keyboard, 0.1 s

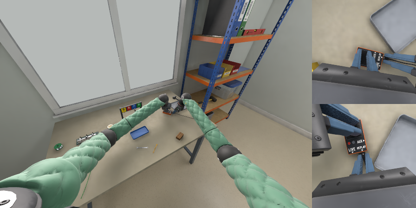R 176 701 799, -38 91 17, 41 0 91, 10. L 99 686 828, 18 87 45, 93 0 -37, 16. Camera 1479, 0 60 80, 100 0 0

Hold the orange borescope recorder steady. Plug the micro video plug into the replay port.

R> z11
